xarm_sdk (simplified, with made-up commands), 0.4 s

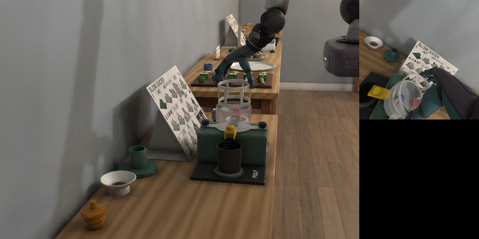R 439 53 276, 2 -1 -100, 98 -20 2, 96, tips 15 -14 122, 21 107 124, 4 104 126, -13 100 122, -28 100 105. Base. Camera 275 1449 603, 23 -92 -30, -97 -24 -3
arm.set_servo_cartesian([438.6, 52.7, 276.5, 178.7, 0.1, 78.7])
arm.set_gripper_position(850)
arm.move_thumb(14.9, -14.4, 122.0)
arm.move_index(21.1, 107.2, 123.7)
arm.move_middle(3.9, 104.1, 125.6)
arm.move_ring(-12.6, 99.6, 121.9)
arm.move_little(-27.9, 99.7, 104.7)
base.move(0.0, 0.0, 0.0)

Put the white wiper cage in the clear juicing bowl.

arm.set_servo_cartesian([440.4, 53.9, 274.3, 178.6, 2.8, 78.7])
arm.set_gripper_position(798)
arm.move_thumb(13.7, -3.7, 124.4)
arm.move_index(20.1, 96.1, 127.2)
arm.move_middle(4.3, 96.7, 126.1)
arm.move_ring(-12.6, 98.8, 122.0)
arm.move_little(-27.9, 99.6, 104.7)
